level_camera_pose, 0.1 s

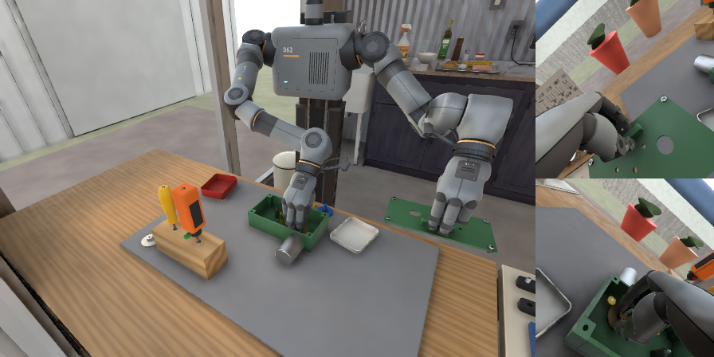R 68 503 574, -2 100 -4, -56 -4 -82, 13, tips 16 30 124, 25 60 125, 6 59 124, -13 40 63. L 331 385 430, 0 100 0, 56 0 83, 6, tips 18 -37 124, 25 -60 124, 6 -58 124, -13 -38 60. Camera 548, -2 53 85, 100 4 0
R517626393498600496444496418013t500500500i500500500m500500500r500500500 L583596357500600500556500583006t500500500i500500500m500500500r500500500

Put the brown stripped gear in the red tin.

R517623393498600496444496418000t503518495i499492497m500495498r500500498 L583596357500600500556500583000t504470487i499514494m500514493
